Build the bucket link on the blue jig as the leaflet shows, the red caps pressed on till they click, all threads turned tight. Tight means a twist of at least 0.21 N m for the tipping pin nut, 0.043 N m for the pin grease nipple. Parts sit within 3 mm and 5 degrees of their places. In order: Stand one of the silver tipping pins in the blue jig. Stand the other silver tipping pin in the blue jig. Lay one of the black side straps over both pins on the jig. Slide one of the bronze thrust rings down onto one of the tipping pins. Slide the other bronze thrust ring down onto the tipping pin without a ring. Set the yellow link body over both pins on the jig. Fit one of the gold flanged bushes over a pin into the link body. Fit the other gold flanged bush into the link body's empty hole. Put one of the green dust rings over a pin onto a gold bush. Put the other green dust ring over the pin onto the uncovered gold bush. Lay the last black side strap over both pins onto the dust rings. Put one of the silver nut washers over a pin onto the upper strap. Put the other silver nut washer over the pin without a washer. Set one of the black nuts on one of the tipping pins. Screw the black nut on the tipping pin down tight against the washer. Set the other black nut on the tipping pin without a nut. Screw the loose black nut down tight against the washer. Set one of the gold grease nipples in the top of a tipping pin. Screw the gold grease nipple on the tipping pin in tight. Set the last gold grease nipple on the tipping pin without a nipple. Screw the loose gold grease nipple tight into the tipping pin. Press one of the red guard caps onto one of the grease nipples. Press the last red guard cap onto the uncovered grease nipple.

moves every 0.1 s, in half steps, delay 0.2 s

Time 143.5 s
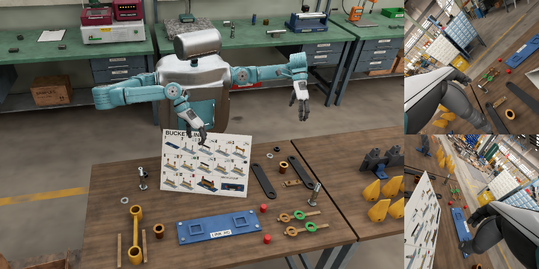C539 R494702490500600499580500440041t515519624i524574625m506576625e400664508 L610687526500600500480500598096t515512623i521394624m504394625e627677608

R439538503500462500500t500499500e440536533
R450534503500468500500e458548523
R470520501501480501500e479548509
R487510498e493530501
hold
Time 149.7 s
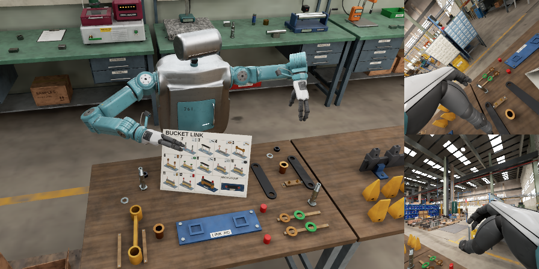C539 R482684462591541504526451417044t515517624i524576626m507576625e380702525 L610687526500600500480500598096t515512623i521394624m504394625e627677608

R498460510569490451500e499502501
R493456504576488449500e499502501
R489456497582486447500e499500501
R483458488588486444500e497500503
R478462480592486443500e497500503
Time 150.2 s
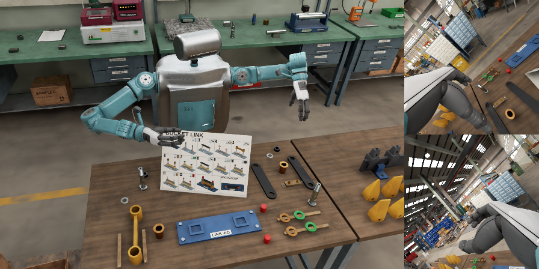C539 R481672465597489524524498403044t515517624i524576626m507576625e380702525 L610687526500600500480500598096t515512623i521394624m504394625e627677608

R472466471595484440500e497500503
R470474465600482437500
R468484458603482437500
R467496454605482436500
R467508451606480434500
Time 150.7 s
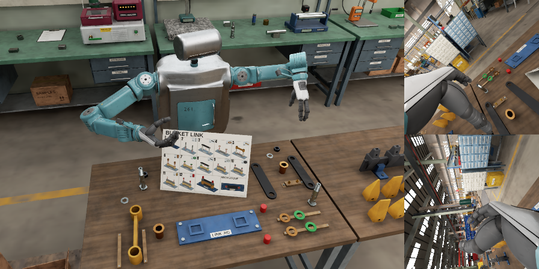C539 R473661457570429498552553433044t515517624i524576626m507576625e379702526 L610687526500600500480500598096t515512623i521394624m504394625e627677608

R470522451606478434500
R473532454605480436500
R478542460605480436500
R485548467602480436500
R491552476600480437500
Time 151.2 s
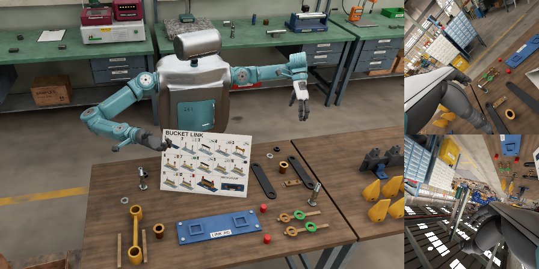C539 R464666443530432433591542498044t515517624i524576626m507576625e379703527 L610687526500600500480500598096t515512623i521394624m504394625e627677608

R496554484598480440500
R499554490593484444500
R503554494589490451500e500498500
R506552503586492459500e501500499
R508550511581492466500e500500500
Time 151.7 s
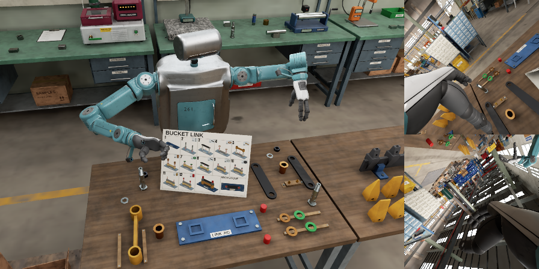C539 R462682436522495402594474522044t515517624i524576626m507576625e378701527 L610687526500600500480500598096t515512623i521394624m504394625e627677608

R509544519574492473500e500498500
R512540524567492477500e500498500
R514532529561492480500e500500500
R513524531553492483500
R513520531544492485500
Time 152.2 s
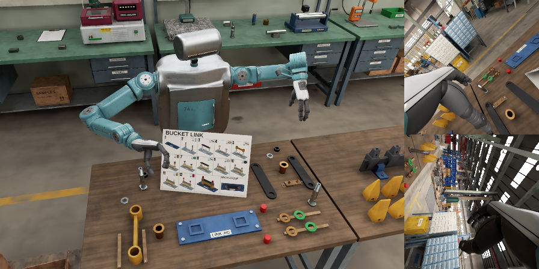C539 R465696441534550420581442498044t515517624i524576626m507576625e378701527 L610687526500600500480500598096t515512623i521394624m504394625e627677608

R509514527537492490500
R507510521528494492500
R504506516520496495500
R503504509
hold
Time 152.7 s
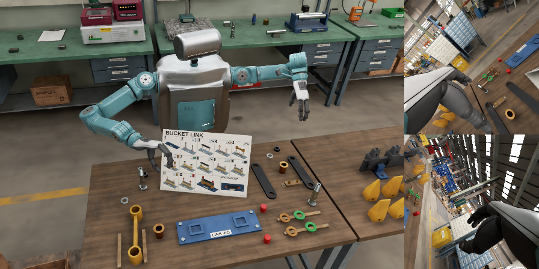C539 R468701449545569444575436481044t515517624i524576626m507576625e378701527 L610687526500600500480500598096t515512623i521394624m504394625e627677608

R501500501
hold
R500500500
hold
R497504503501496501500
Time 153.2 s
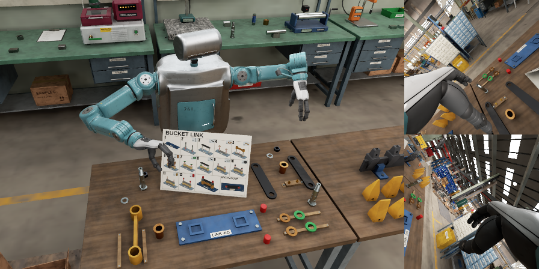C539 R468701450546570446575437480044t515517624i524576626m507576625e378701527 L610687526500600500480500598096t515512623i521394624m504394625e627677608

R491510508503492506500
R483518519505486511500
R475526529505480517500
R470532535508474520500
R468534536509472521500
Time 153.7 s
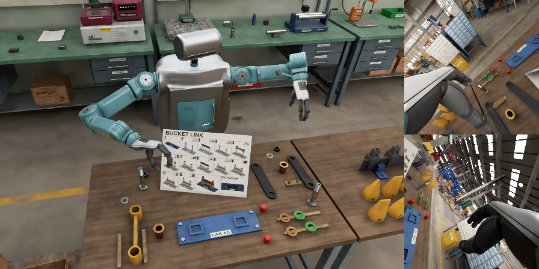C539 R465705454545575452581443486044t515517624i524576626m507576625e376701529 L610687526500600500480500598096t515512623i521394624m504394625e627677608

R468536539508470523500
R468536539508470523500
R468536539509472524500
R469536538509472524500
R469538538509472524500
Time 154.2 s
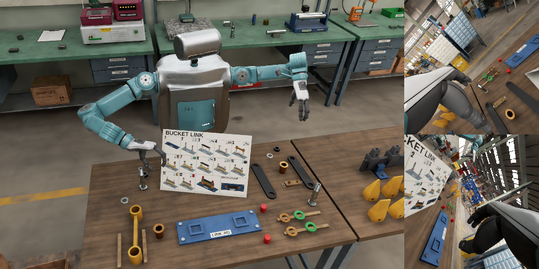C539 R456715465539587469592461505044t515517624i524576626m507576625e375700530 L610687526500600500480500598096t515512623i521394624m504394625e627677608

R469536538509472521500
R469536538508472523500
R469536538509472524500
R471538539509470524500
R469538538509470524500
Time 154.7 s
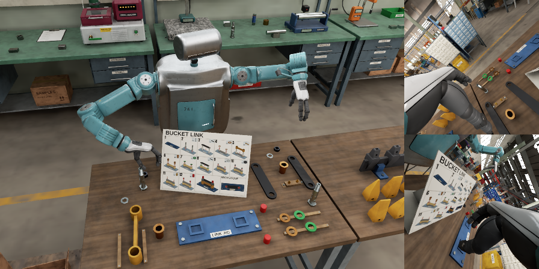C539 R448725476526595485594479527044t515517624i524576626m507576625e375699530 L610687526500600500480500598096t515512623i521394624m504394625e627677608

R469538538508472523500
R471536539508472523500
R472534538509474521500
R477530533508478520500
R482524525505482514500
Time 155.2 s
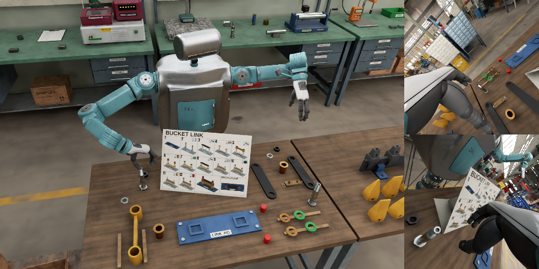C539 R439734486508600497587494549044t515517624i524576626m507576625e376700529 L610687526500600500480500598096t515512623i521394624m504394625e627677608

R488516517504486510500
R493508510503492506500
hold
hold
hold
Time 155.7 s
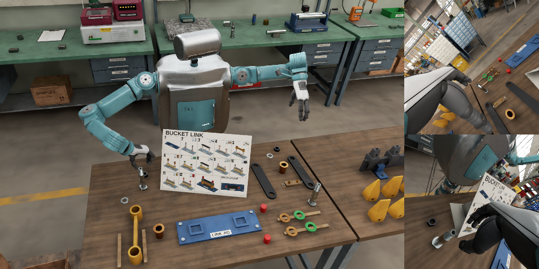C539 R436738491500600500581499558044t515517624i524576626m507576625e377700528 L610687526500600500480500598096t515512623i521394624m504394625e627677608

hold
R493510507
R483522514e481492521
R478538518499502501500e480490522
R481548515
R489556508
R494560503
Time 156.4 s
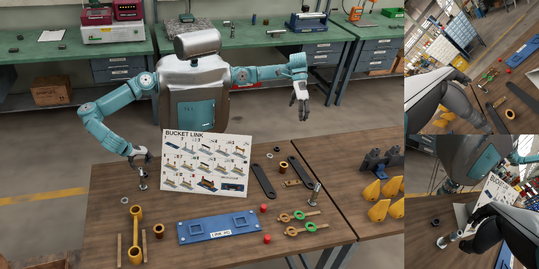C539 R433744493500600500582500557044t515517624i524576626m507576625e373699533 L610687526500600500480500598096t515512623i521394624m504394625e627677608

R500558500
R500552500
R500540500
R500526500
R500512500
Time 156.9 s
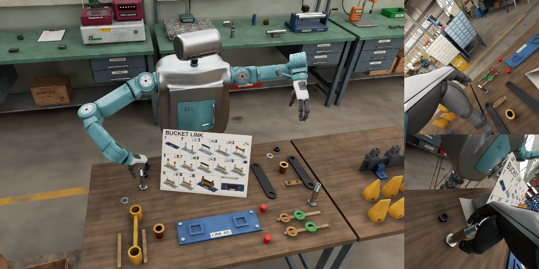C539 R432758494500600500582500557044t515517624i524576626m507576625e374704534 L610687526500600500480500598096t515512623i521394624m504394625e627677608

R500504500
hold
Rt500505500i500495500m500495500
hold
Ri500495500m500495500
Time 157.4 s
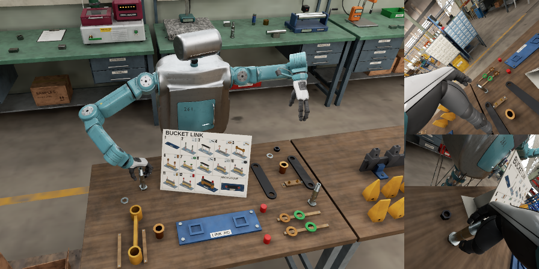C539 R432761494500600500582500557042t515518624i524575626m507575625e374704534 L610687526500600500480500598096t515512623i521394624m504394625e627677608

Rt500504500i500495500m500495500
Rt500504500i500495500m500495500
Ri500495500m500495500
Rt500504500i500494500m500495500
Rt500504500i500494500m500495500
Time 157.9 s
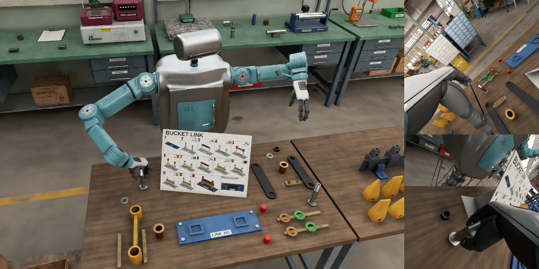C539 R432761494500600500582500557027t515525624i524567626m507567625e374704534 L610687526500600500480500598096t515512623i521394624m504394625e627677608

Rt500504500i500494500m500500499
Rt500504500m500501500
Rt500504499i500497499m500497499
Rt501513496i499492497m499491497
Rt501513496
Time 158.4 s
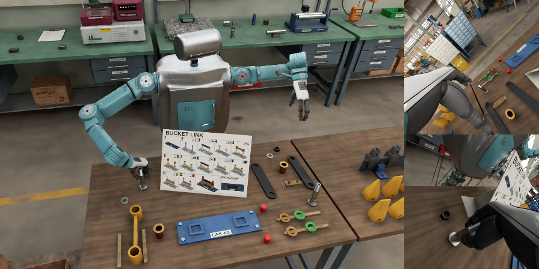C539 R432761494500600500582500557020t515528625i524562626m507565625e374704534 L610687526500600500480500598096t515512623i521394624m504394625e627677608

Rt501516495i498491497m499492497
Rt501517495i498491497m500492497
Rt501518494i498490496m500491497
Ri498489496
Rt501519494
hold
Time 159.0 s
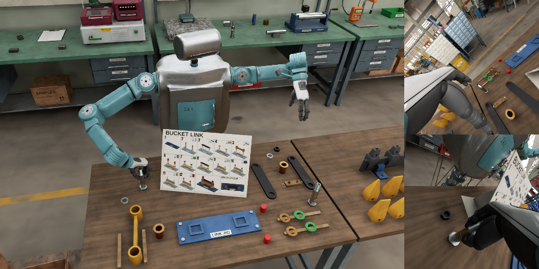C539 R432761494500600500582500557017t515530624i524561625m506562625e374704534 L610687526500600500480500598096t515512623i521394624m504394625e627677608

R500496500t502520493i498489496m500490496
R500484500
R503468497500502500500t502522493i498488496m500489496
R513456488500510500500t502524491i497487495m499488495
R525450479500520500500
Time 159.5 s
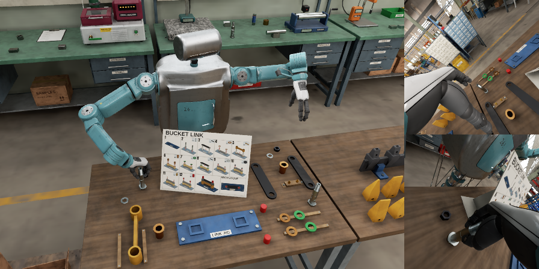C539 R432758494500600500582500557017t515530624i525561625m506562625e374703534 L610687526500600500480500598096t515512623i521394624m504394625e627677608

R536464468500530500500
R545482460500536500500t503524491
R548494457500538500500
R548494457500540500500
R546494459499540499500
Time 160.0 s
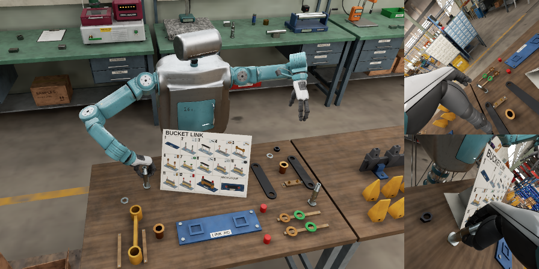C539 R441751485499600500594501533016t515530624i524561625m505562625e377704529 L610687526500600500480500598096t515512623i521394624m504394625e627677608

R548494457499540499500
R548494457499540499500
R548494457500540500500e522502479
R546494459500538500500
R546492459497538500500
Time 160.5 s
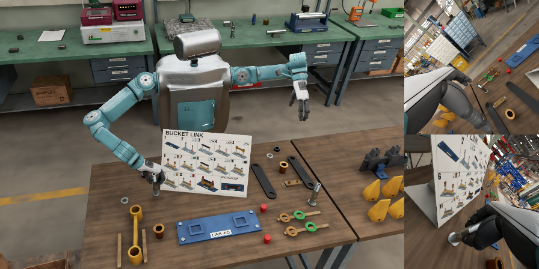C539 R453751474499600501600501497016t515530624i524561625m505562625e383707524 L610687526500600500480500598096t515512623i521394624m504394625e627677608

R546494459497540500500
R548494457499540499500
R548494457499540499500
R546492459499540501500
R546492459499540501500
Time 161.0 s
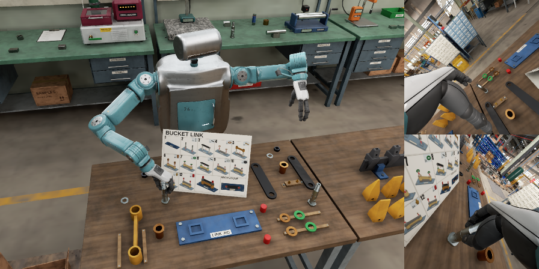C539 R466750462500600501593501462016t515530624i524561625m505562625e391709518 L610687526500600500480500598096t515512623i521394624m504394625e627677608

R548492457499538499500
R548494457499538499500
R546494459499540501500
R546494459499540501500
R546494459497540500500
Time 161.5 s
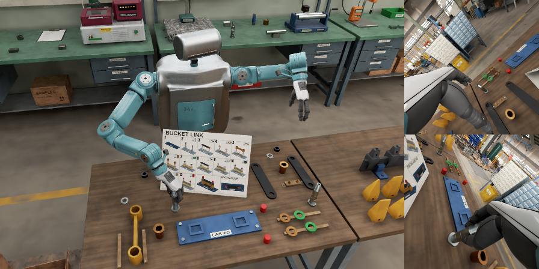C539 R478749451499600501574501432016t515530624i524561625m505562625e404710511 L610687526500600500480500598096t515512623i521394624m504394625e627677608

R548494457499540499500i498486495m500487494
R546494459500540500500
R548492457499538501500
R546494459499538501500
R540502464499536501500
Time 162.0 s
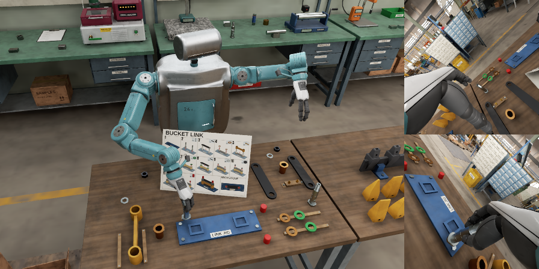C539 R490749440500600501545501411016t515530624i525560625m506562625e421710505 L610687526500600500480500598096t515512623i521394624m504394625e627677608

R532510470499530501500
R519518482499518501500
R507522493
R501516499
hold
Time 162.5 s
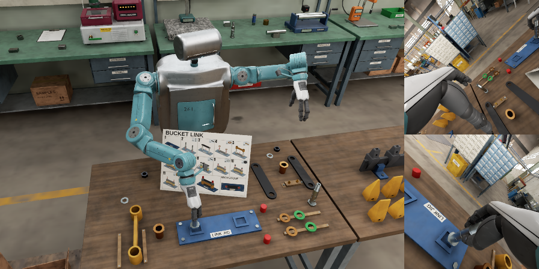C539 R497752433499600501525501403016t515530624i525560625m506562625e435709503 L610687526500600500480500598096t515512623i521394624m504394625e627677608

hold
hold
R499496501
hold
hold
hold
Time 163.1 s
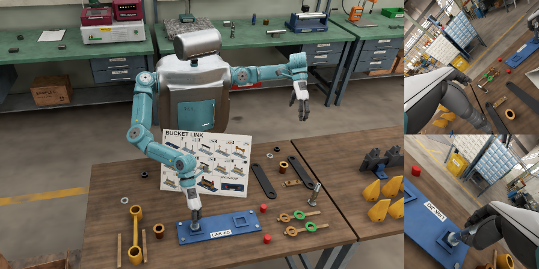C539 R497753433499600500525501403016t515530624i525560625m506562625e435710504 L610687526500600500480500598096t515512623i521394624m504394625e627677608

R500502497506504494500
R500506494513506490500
R500510494513506490500
R502508496509504495500
R499506496
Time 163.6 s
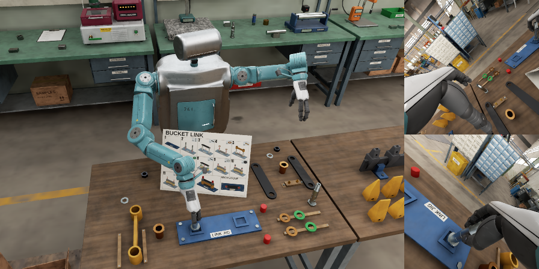C539 R497755432504600507522506403016t515530624i525560625m506562625e437709503 L610687526500600500480500598096t515512623i521394624m504394625e627677608

R497502494
R499500499496500501500
R503502503493500504500
R504504507490500507500e492504500
R507504510490500507500e493504501
